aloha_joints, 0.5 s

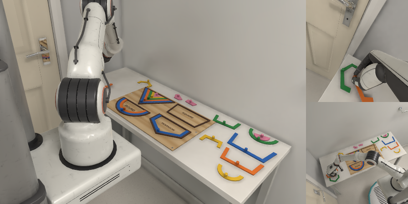R joints -46 53 77 42 43 -90, 460 605 36, -14 1 -99, 5 100 1, 0, tips 21 53 176, 23 81 178, 9 62 97, -14 57 87, -30 57 78. Torso joints 550. Base. Camera -235 -553 690, 62 60 -51, 71 -70 3
[-0.804, 0.920, 1.343, 0.737, 0.747, -1.568, 0.00, 0.021, 0.053, 0.176, 0.023, 0.081, 0.178, 0.009, 0.062, 0.097, -0.014, 0.057, 0.087, -0.030, 0.057, 0.078, 0.550, 0.000, 0.000, 0.000]

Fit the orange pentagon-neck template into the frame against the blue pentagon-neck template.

[-0.704, 0.696, 1.645, 0.824, 0.739, -1.747, 0.00, 0.023, 0.064, 0.174, 0.025, 0.071, 0.175, 0.009, 0.062, 0.091, -0.014, 0.059, 0.080, -0.030, 0.059, 0.073, 0.550, 0.000, 0.000, 0.000]
